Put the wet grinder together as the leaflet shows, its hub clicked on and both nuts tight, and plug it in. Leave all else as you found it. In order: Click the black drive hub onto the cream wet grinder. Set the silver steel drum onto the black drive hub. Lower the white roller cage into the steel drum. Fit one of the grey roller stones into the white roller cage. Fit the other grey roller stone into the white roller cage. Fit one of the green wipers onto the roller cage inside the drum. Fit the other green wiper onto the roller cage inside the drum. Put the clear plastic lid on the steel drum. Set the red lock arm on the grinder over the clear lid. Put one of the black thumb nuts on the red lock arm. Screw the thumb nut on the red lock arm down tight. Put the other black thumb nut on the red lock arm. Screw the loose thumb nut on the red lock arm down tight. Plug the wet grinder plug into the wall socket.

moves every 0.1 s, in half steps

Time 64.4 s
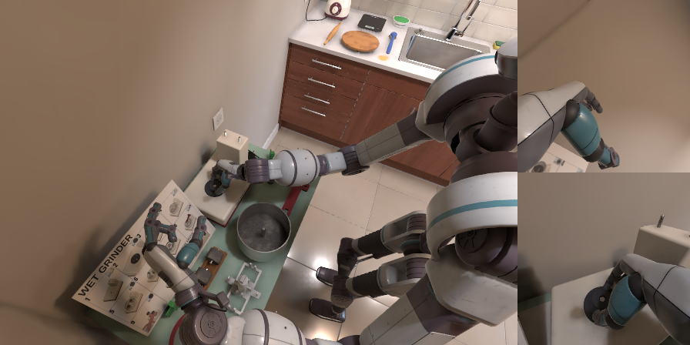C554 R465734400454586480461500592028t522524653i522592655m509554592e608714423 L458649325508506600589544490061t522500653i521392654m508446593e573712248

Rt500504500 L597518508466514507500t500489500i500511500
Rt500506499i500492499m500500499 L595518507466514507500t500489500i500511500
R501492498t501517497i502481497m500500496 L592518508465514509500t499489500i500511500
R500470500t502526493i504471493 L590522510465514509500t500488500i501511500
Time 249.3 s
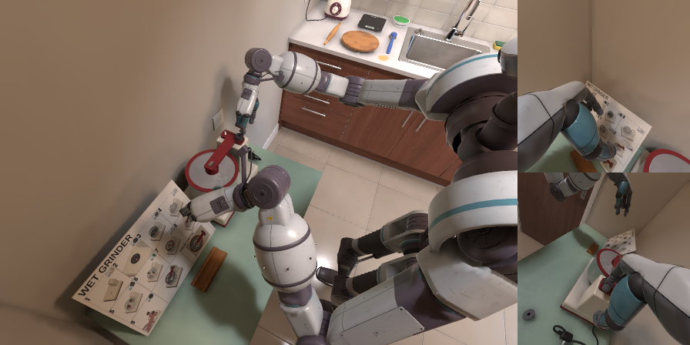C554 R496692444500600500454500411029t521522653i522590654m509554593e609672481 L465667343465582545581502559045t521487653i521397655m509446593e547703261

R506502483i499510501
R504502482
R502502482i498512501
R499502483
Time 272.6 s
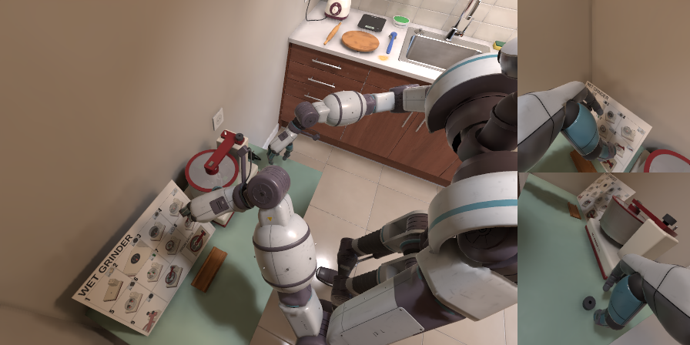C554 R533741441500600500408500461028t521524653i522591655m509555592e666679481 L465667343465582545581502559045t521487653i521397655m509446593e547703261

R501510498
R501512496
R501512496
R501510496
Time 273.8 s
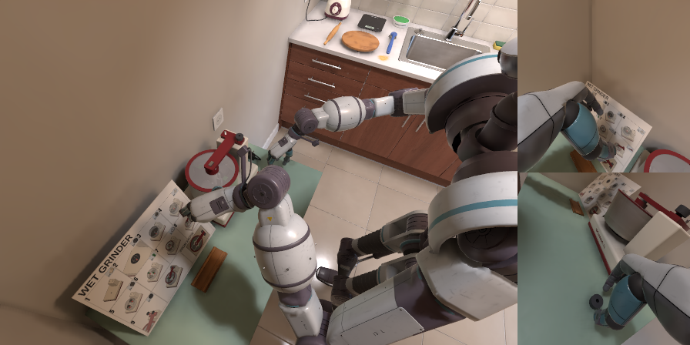C554 R534748439500600500408500461028t521524653i522591655m509555592e666681478 L465667343465582545581502559045t521487653i521397655m509446593e547703261

R501510496
R503512497
R503512499
R501510498
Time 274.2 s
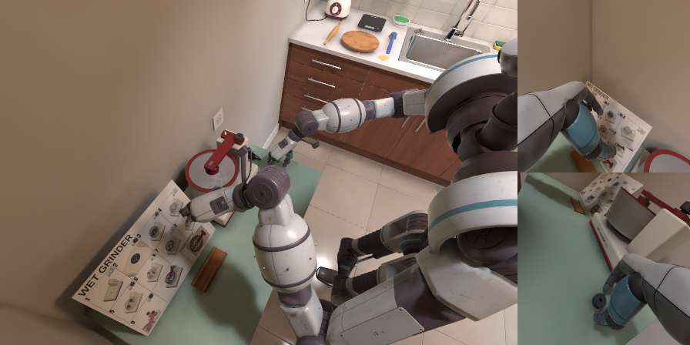C554 R534751438500600500408500461028t521524653i522591655m509555592e666682477 L465667343465582545581502559045t521487653i521397655m509446593e547703261

R501510498
R501512496
R501512496
R501510498
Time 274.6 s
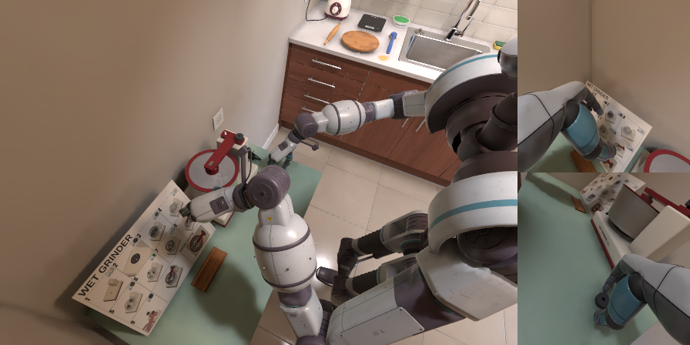C554 R535753438500600500408500461028t521524653i522591655m509555592e667683477 L465667343465582545581502559045t521487653i521397655m509446593e547703261

R500508500
R500506500
R500506500
R500508500
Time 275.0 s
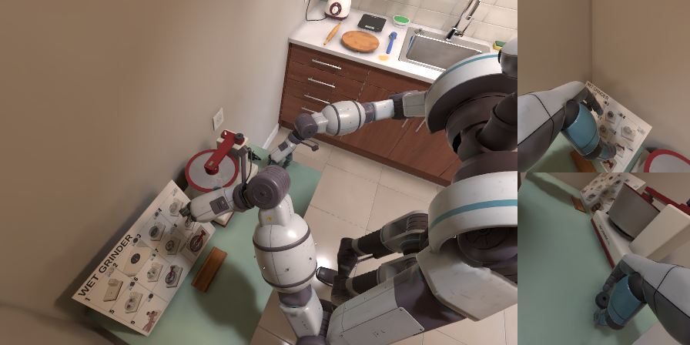C554 R534754438500600500408500461028t521524653i522591655m509555592e667684476 L465667343464582545581502559045t521487653i521397655m509446593e547703261

R500500500
Ri500501500
hold
hold
hold
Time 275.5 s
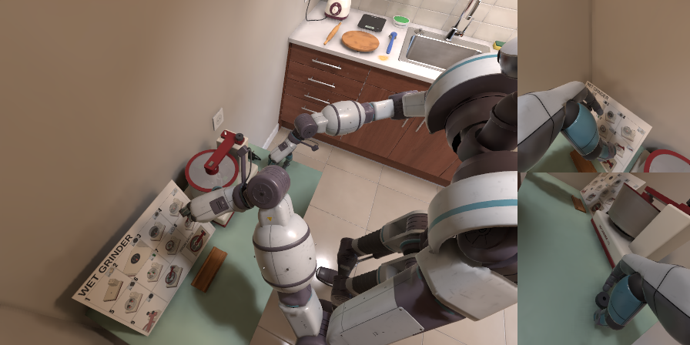C554 R534754438500600500408500461028t521524653i522591655m509555592e667684476 L465667343465582545581502559045t521487653i521397655m509446593e547703261

hold
Rt500502500i500498500
Rt500505500i500495500
hold
Rt500504500i500495500
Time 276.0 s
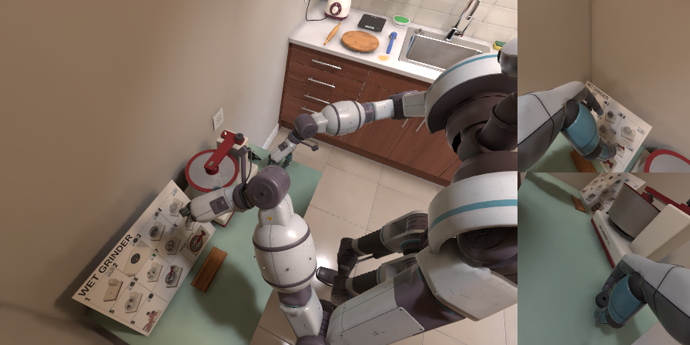C554 R534754438500600500408500461022t521529653i522587655m509555592e666684476 L465667343465582545581502559045t521487653i521397655m509446593e547703261

Rt500504500i500495500
Ri501495500
Rt500504500i501494500
Rt500504500i501494500
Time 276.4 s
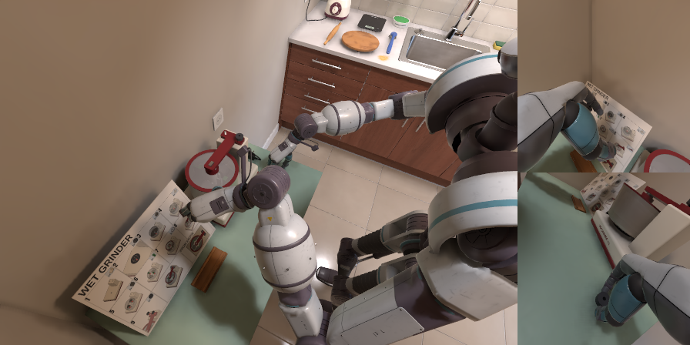C554 R534754438500600500408500461016t521532653i523582655m509555592e666684476 L465667343465582545581502559045t521487653i521397655m509446593e547703261

Rt500504500i500494500
R500504500t500503499i500495499
R500506500t501510498i502489497m500500497
R500508500t502517496i503484495m500499496
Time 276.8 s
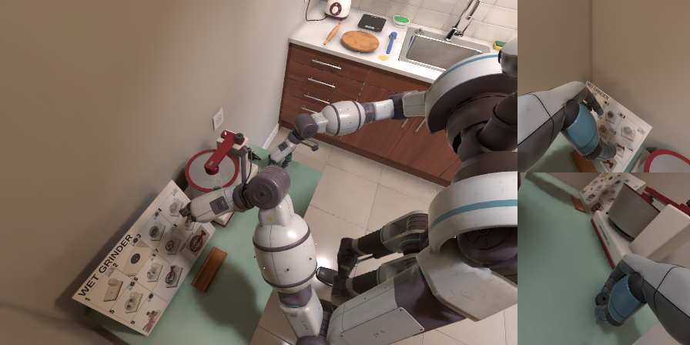C554 R534754438500600500408500461014t521533653i523580655m509555592e666684476 L465667343465582545581502559045t521487653i521397655m509446593e547703261

R502510501t502517496i503483495
R503510499t502519495i503482495m500500496
Rt501518495m500500496
Rm500500496
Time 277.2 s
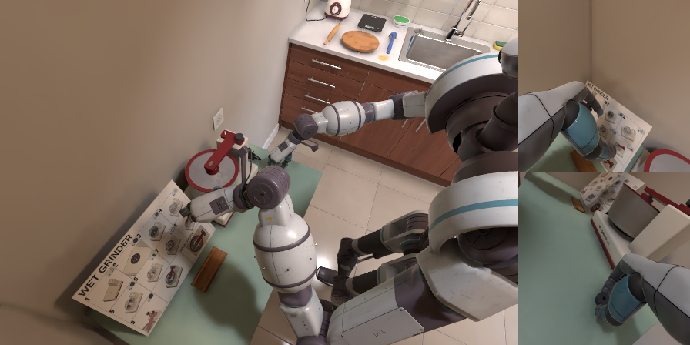C554 R534754438499600500408499461012t522534653i524580655m509554586e667684476 L465667343465582545581502559045t521487653i521397655m509446593e547703261

R503508499m500500496
hold
Rm500500496
hold
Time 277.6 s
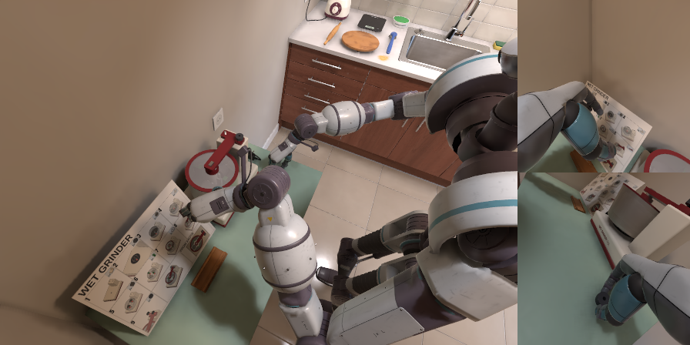C554 R534754438499600500408499461012t521534653i524580655m509554582e667684476 L465667343465582545581502559045t521487653i521397655m509446593e547703261

Rm500501497
hold
hold
R503484499
R501458503
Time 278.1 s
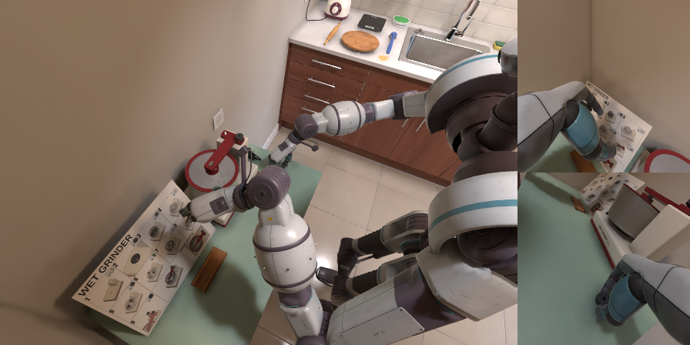C554 R535753437500600500408500461013t521534653i524580655m509555579e667683476 L465668343465582545581502559045t521487653i521397655m509446593e547703261

R498430518500496500500
R497418535500492500500
R493412544499490497500
R489410545499488497500
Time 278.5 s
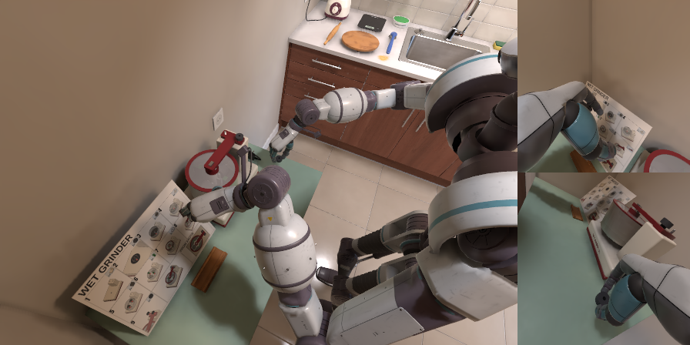C554 R534737444500600500410500457013t521534653i524580655m509555579e666674484 L465667343464582545581502559045t521487653i521397655m509446593e547703261

R480408546499486497500
R474408546500486500500
R466410543500486500500
R461412540498486499500
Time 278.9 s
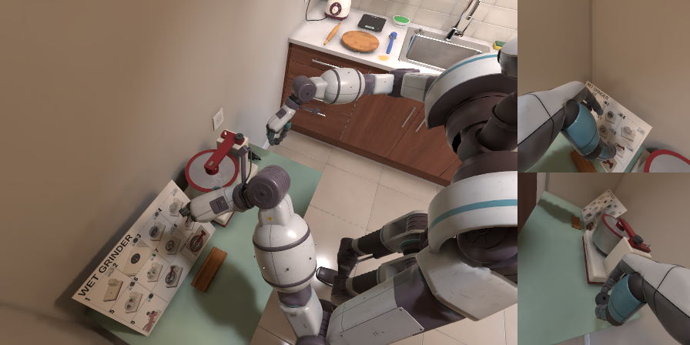C554 R529720452500600501414500449013t521534653i524580655m509555579e660665491 L465667343464582545581502559045t521487653i521397655m509446593e547703261

R454414537499486497500
R446416534499486497500
R437422529500486500500
R428428524500486500500
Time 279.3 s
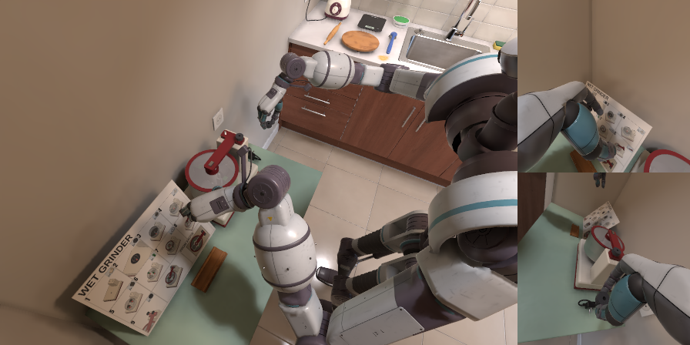C554 R517700460500600500421500439013t521534653i524580655m509555579e646663493 L465667343464582545581502559045t521487653i521397655m509446593e547703261

R423434516501486498500
R416436509500486500500
R411444501500486500500t502517496m500500499
R408452492500488500500
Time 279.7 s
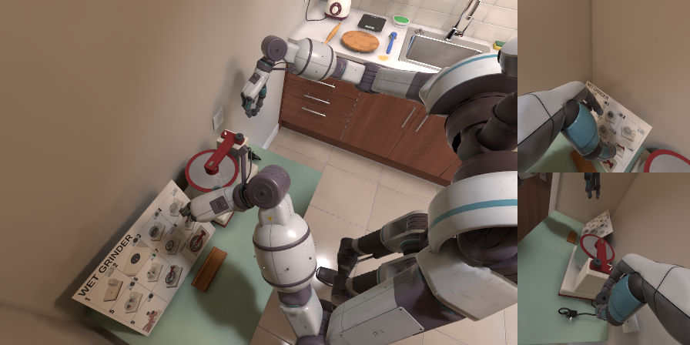C554 R500686463500600499428500431013t521534653i524580655m509555579e623662491 L465667343464582545581502559045t521487653i521397655m509446593e546703261

R407464477502488501500
R409474465502488501500
R414486447502488501500
R425496434502488501500
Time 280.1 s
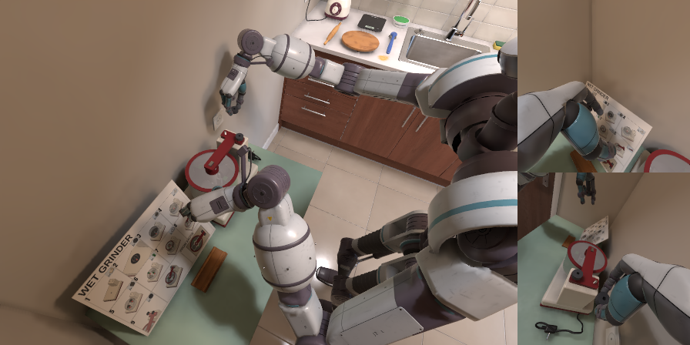C554 R480680455501600500434500425013t521534653i524580655m509555579e600660484 L465667343464582545581502559045t521487653i521397655m509446593e547703261

R447508427502490501500
R467514430500492500500
R484520448499494502500
R495524466
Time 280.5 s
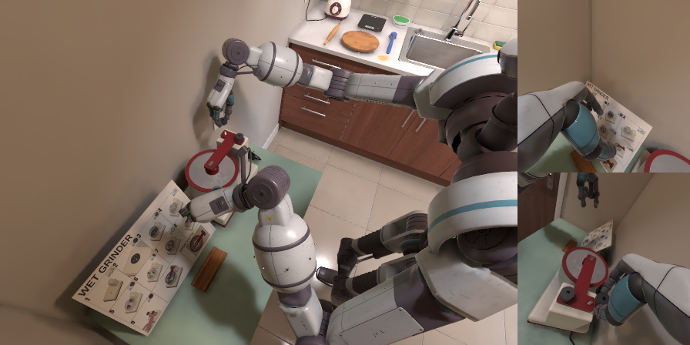C554 R472683441501600500440501420013t522534653i524580655m509555579e589662477 L465667343464582545581502559045t521487653i521397655m509446593e547703261

R501524485
R501518496
R500510500
hold
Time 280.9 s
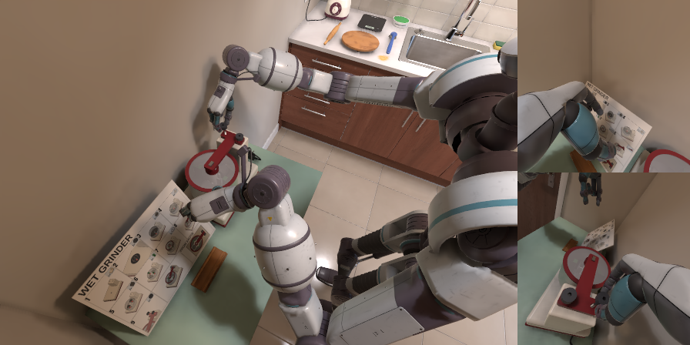C554 R472687439500600500440500420013t522534653i524580655m509555579e590664476 L465667343464582545581502559045t521487653i521397655m509446593e547703261

hold
hold
hold
R502504501
R504510501
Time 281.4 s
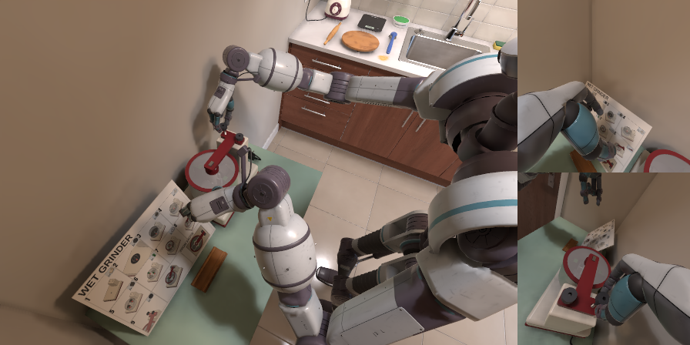C554 R472687439500600500440500420013t522534653i524580655m509555579e590664476 L465667343465582545581502559045t521487653i521397655m509446593e547703261

R506512502t503517495 L500500500
R506510502
R506508500
R504510499
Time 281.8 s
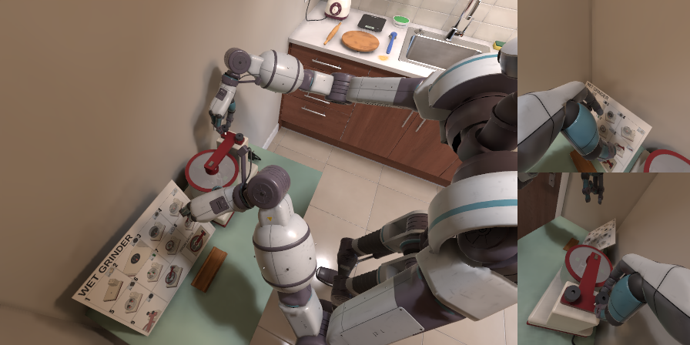C554 R473689439500600500440500420013t523534653i524580655m509555579e592665476 L465667343465582545581502559045t521487653i521397655m509446593e547703261

R502512501
R500512500
R500512500
R500510500
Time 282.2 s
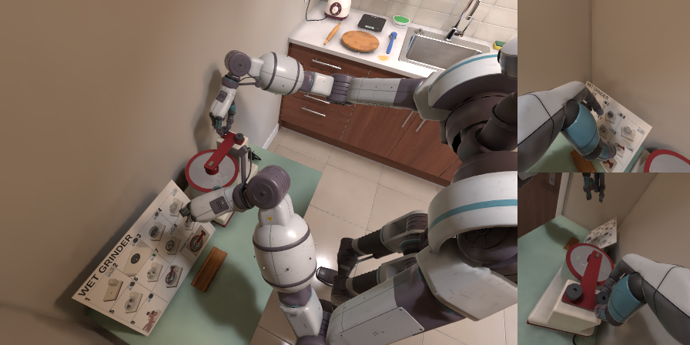C554 R473692440500600500440500420013t523534653i524580655m509555579e593666476 L465667343465582545581502559045t521487653i521397655m509446593e547703261

R500508500
R500506500
R500506500
R500508500
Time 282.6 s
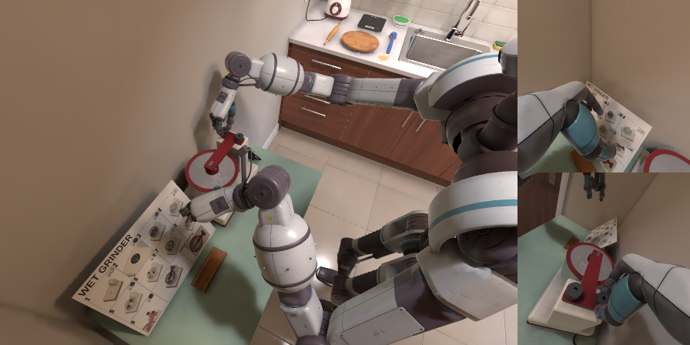C554 R473693440500600500440500420013t523534653i524580655m509555579e593667476 L465667343464582545581502559045t521487653i521397655m509446593e547703261

R500500500
hold
hold
hold
hold
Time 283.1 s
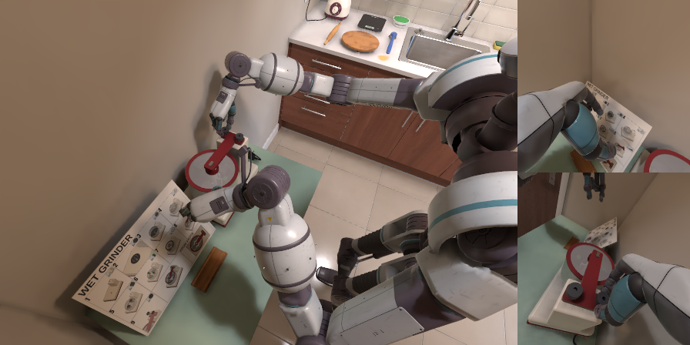C554 R473693440500600500440500420013t523534653i524580655m509555579e593667476 L465667343465582545581502559045t521487653i521397655m509446593e547703261

hold
Rt501515497i502485496
Rt500506499i500494499
Rt500499500i500501500
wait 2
Rt500499500i500501500
Rt500498500i500502500
Rt500494500i499507500m500499503
Rt499491500i498510499m500500507
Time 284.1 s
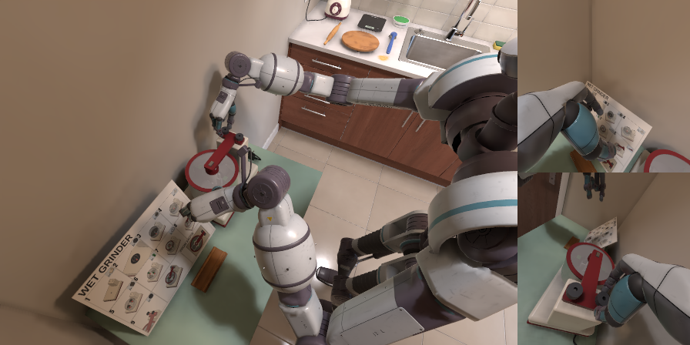C554 R473693440500600500440500420018t523531653i524583655m509555579e593667476 L465667343465582545581502559045t521487653i521397655m509446593e547703261

Rt499491500i498510499m500499510
Rt499495500m500499509
Rm499500507
L500500500
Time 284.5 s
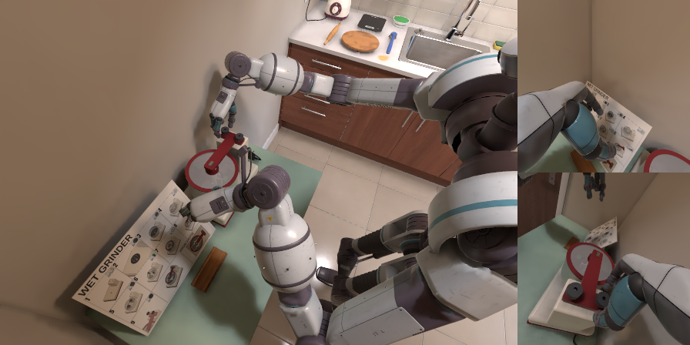C554 R473693440500600500440500420031t522522653i522594654m509554590e593667476 L465667343464582545581502559045t521487653i521397655m509446593e547703261

Rm500501503
Rt500501500
Rm500500501
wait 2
R509494511
R519488525
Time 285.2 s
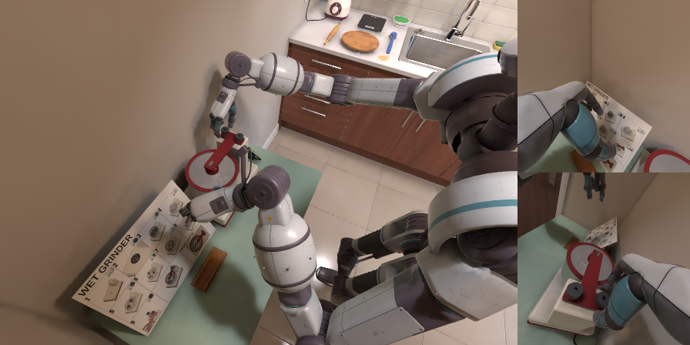C554 R473693440500600500440500420031t522523653i522594654m508555593e593667476 L465667343465582545581502559045t521487653i521397655m509446593e547703261

R515488530
R500496523
R490500522i500494500
R492500525i501492500
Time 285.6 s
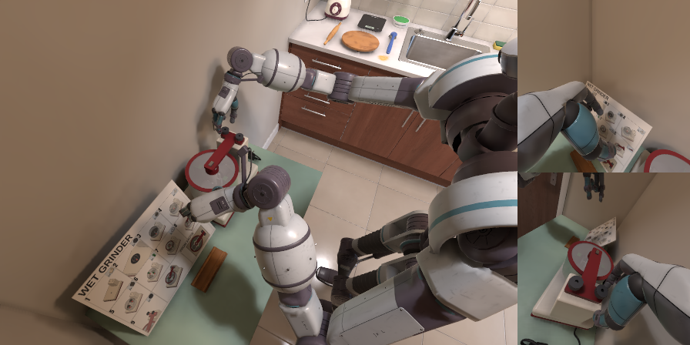C554 R475691445500600500440500420034t522523653i521599655m508555593e594665478 L465667343464582545581502559045t521487653i521397655m509446593e547703261

R500500525i501491500
R509500524i501491500
R516500522i501491499
R521500518i501490499
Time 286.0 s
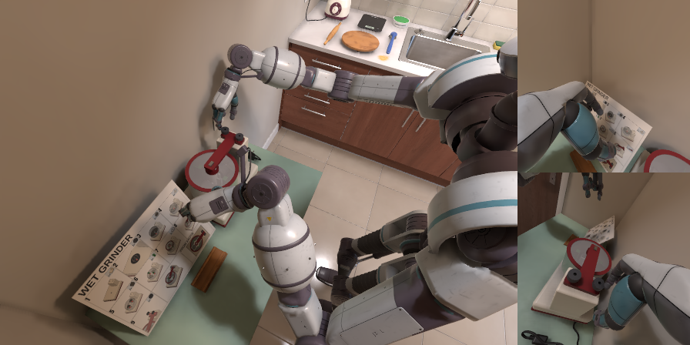C554 R475691450500600500439500421033t522523653i521597655m508554593e596664479 L464667343465582545581502559045t521487653i521397655m509446593e547703261

R526502511i502489499
R527500503i501493499
R525500496i500497500
R522502493i500502500
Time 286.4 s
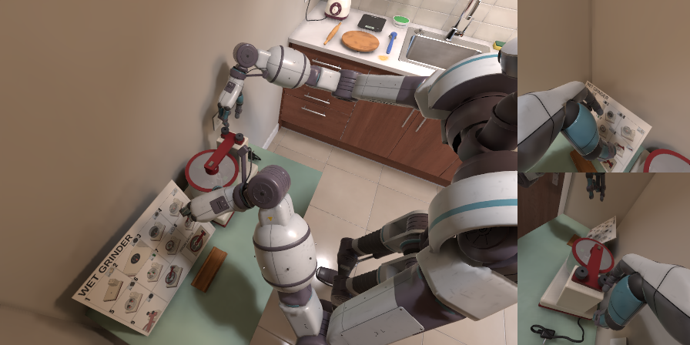C554 R480691452500600500439500421027t522523653i523587654m508554593e600665481 L465667343465582545581502559045t521487653i521397655m509446593e547703261

R519502487i499505501
R516502484i499506500
R511500480
R504502476i499507500
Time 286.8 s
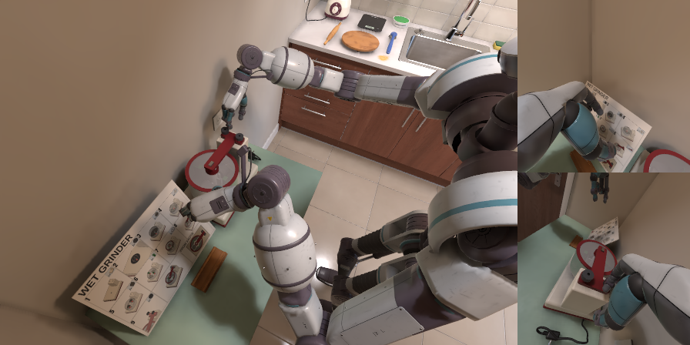C554 R484691449500600500439500420028t522523653i522589654m508554593e604666482 L465667343465582545581502559045t521487653i521397655m509446593e547703261

R498502474i499507501
R493502472i499509501
R483502475i498511501
R477502480i498513501
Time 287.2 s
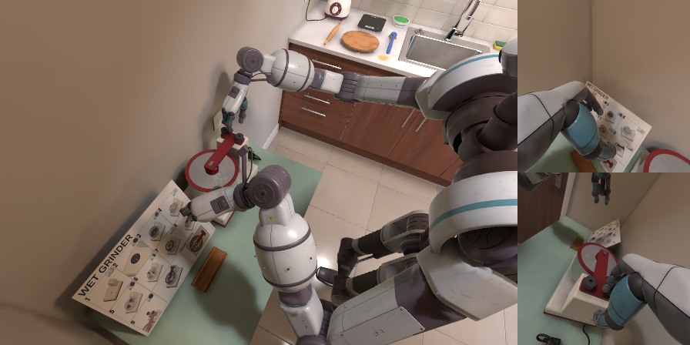C554 R484691445500600500440500420028t522523653i523588654m508554593e602667481 L465667343464582545581502559045t521487653i521397655m509446593e547703261

R472502488i497512501
R469502498i497512501
R471502505i497506500
R476502509i498501500
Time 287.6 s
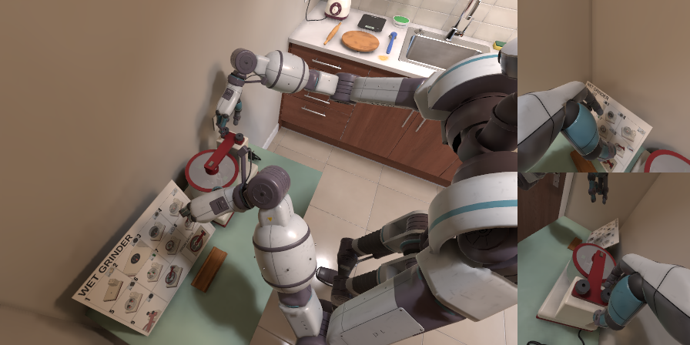C554 R479691442500600500440500420034t522523653i521601655m508554593e597667478 L465667343464582545581502559045t521487653i521397655m509446593e547703261

R481500513i500495500
R484500516i501492500
R489498520
R494500523i501492499
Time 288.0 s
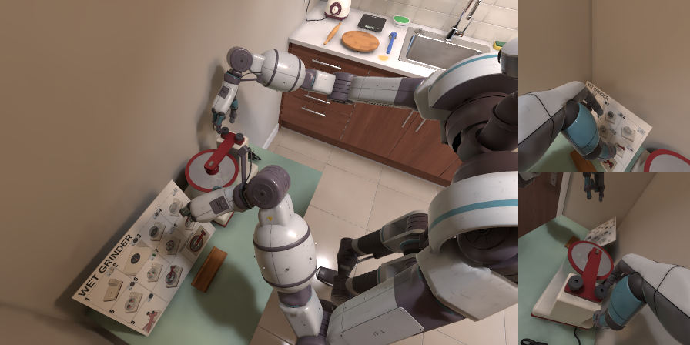C554 R475691445500600500440500420034t522523653i521599655m508554593e594666478 L465667343464582545581502559045t521487653i521397655m509446593e547703261

R502500526i501492499
R508500526i501491499
R516500522i501491499
R521500518i501490499
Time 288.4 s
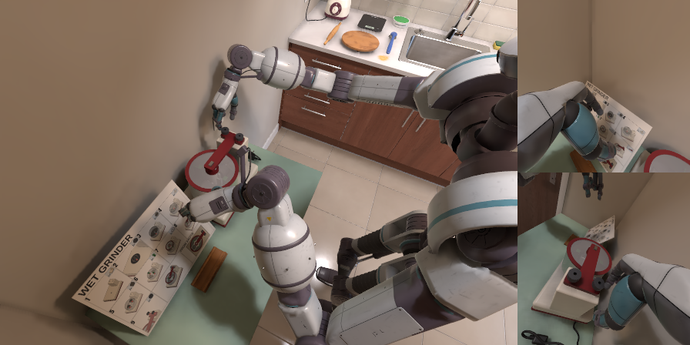C554 R475691450500600500439500421033t521523653i521597655m508554593e596665479 L464667343465582545581502559045t521487653i521397655m509446593e547703261

R526500511i501490499
R528500503i501492499
R527500496
R524502491i500501500
